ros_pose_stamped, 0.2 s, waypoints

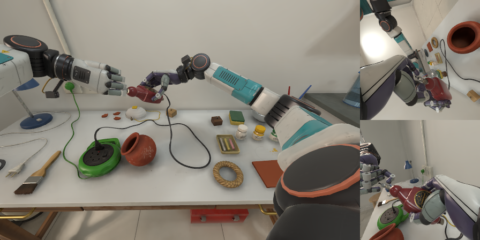R 574 -336 976, 8 78 -62, 98 6 21, 67, tips 15 11 122, 21 94 122, 3 92 123, -13 94 121, -28 99 99. L 561 -247 1024, 10 -89 -45, 99 8 6, 10, tips 18 -27 104, 17 -68 106, 6 -36 86, -9 -32 76, -18 -32 66. Camera 139 -64 1202, 57 -59 -58, -72 -70 0
right_pose: {position: {x: 0.5738, y: -0.3358, z: 0.9762}, orientation: {x: -0.582, y: -0.685, z: -0.361, w: 0.249}}
right_gripper: {position: 0.0670}
right_thumb: {thumb_x: 0.0155, thumb_y: 0.0112, thumb_z: 0.1224}
right_index: {index_x: 0.0205, index_y: 0.0945, index_z: 0.1217}
right_middle: {middle_x: 0.0034, middle_y: 0.0919, middle_z: 0.1229}
right_ring: {ring_x: -0.0125, ring_y: 0.0939, ring_z: 0.1209}
right_little: {little_x: -0.0280, little_y: 0.0991, little_z: 0.0991}
left_pose: {position: {x: 0.5613, y: -0.2468, z: 1.0244}, orientation: {x: 0.588, y: 0.616, z: -0.336, w: 0.402}}
left_gripper: {position: 0.0099}
left_thumb: {thumb_x: 0.0177, thumb_y: -0.0273, thumb_z: 0.1043}
left_index: {index_x: 0.0175, index_y: -0.0685, index_z: 0.1056}
left_middle: {middle_x: 0.0065, middle_y: -0.0360, middle_z: 0.0860}
left_ring: {ring_x: -0.0086, ring_y: -0.0315, ring_z: 0.0758}
left_little: {little_x: -0.0182, little_y: -0.0316, little_z: 0.0663}

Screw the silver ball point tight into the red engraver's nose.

right_pose: {position: {x: 0.5732, y: -0.3350, z: 0.9779}, orientation: {x: -0.583, y: -0.686, z: -0.358, w: 0.248}}
right_gripper: {position: 0.0520}
right_thumb: {thumb_x: 0.0184, thumb_y: 0.0592, thumb_z: 0.1040}
right_index: {index_x: 0.0203, index_y: 0.0770, index_z: 0.1237}
right_middle: {middle_x: 0.0046, middle_y: 0.0703, middle_z: 0.1206}
right_ring: {ring_x: -0.0131, ring_y: 0.0872, ring_z: 0.1208}
right_little: {little_x: -0.0290, little_y: 0.1001, little_z: 0.0991}
left_pose: {position: {x: 0.5633, y: -0.2465, z: 1.0240}, orientation: {x: 0.376, y: 0.764, z: -0.440, w: 0.284}}
left_gripper: {position: 0.0095}
left_thumb: {thumb_x: 0.0182, thumb_y: -0.0267, thumb_z: 0.1049}
left_index: {index_x: 0.0179, index_y: -0.0683, index_z: 0.1056}
left_middle: {middle_x: 0.0064, middle_y: -0.0362, middle_z: 0.0863}
left_ring: {ring_x: -0.0085, ring_y: -0.0315, ring_z: 0.0770}
left_little: {little_x: -0.0181, little_y: -0.0322, little_z: 0.0704}
